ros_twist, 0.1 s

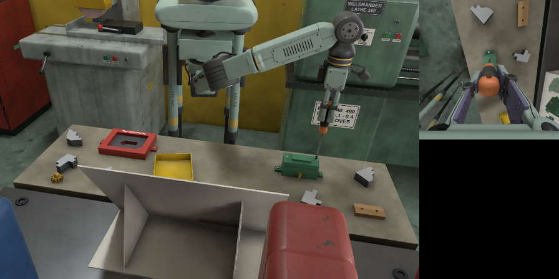R 624 360 1127, 0 0 -100, 95 -31 0, 31. Base. Camera 1521 4 1594, -84 2 -54, 0 100 3

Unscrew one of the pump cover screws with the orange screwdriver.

twist: {linear: {x: 0.001, y: -0.006, z: 0.000}, angular: {x: -0.06, y: -0.03, z: 2.16}}
gripper: {position: 0.022}
cmd_vel: {linear: {x: 0.000, y: 0.000}, angular: {z: 0.00}}
